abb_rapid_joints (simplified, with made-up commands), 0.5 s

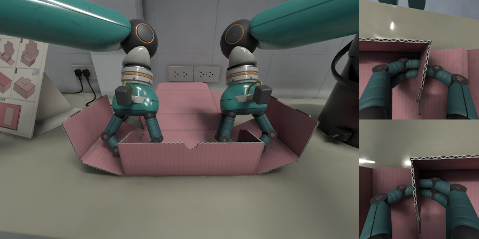R joints 85 40 -84 78 107 -94 -38, 414 -135 15, -44 -7 -90, -5 100 -6, 0, tips 0 -9 127, 12 6 129, -12 7 132. L joints 84 35 -80 76 106 -95 -33, 408 95 14, -44 6 -90, 2 100 6, 0, tips 0 10 128, 12 -5 128, -12 -8 132. Torso joints 486. Base. Head 0 27. Camera 198 0 212, 89 0 -46, 0 -100 0
T_ROB_R: MoveAbsJ [84.7,40.2,-83.7,78.4,107.0,-93.6,-38.2], v10, fine, tool0;
T_ROB_R: g_MoveTo 0.0;
T_ROB_R: Set_thumb [0.0,-8.8,127.3];
T_ROB_R: Set_index [11.5,6.2,128.9];
T_ROB_R: Set_middle [-11.5,7.0,131.7];
T_ROB_L: MoveAbsJ [83.9,34.9,-80.4,76.4,105.6,-94.9,-33.2], v10, fine, tool0;
T_ROB_L: g_MoveTo 0.0;
T_ROB_L: Set_thumb [0.0,9.8,127.6];
T_ROB_L: Set_index [11.5,-5.1,128.4];
T_ROB_L: Set_middle [-11.5,-7.6,131.6];
Set_torso [485.7];
Set_base [0.0,0.0,0.0];
Set_head [0.0,27.5];

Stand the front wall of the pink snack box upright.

T_ROB_R: MoveAbsJ [86.0,46.2,-85.8,93.9,96.9,-82.9,-27.4], v150, fine, tool0;
T_ROB_R: Set_thumb [0.0,7.2,116.9];
T_ROB_R: Set_index [11.5,-7.6,121.2];
T_ROB_R: Set_middle [-11.5,-8.5,120.6];
T_ROB_L: MoveAbsJ [85.5,39.8,-83.1,91.2,96.1,-85.1,-22.0], v150, fine, tool0;
T_ROB_L: Set_thumb [0.0,-6.7,117.2];
T_ROB_L: Set_index [11.5,7.3,121.8];
T_ROB_L: Set_middle [-11.5,7.8,120.8];
Set_base [0.2,0.0,0.0];
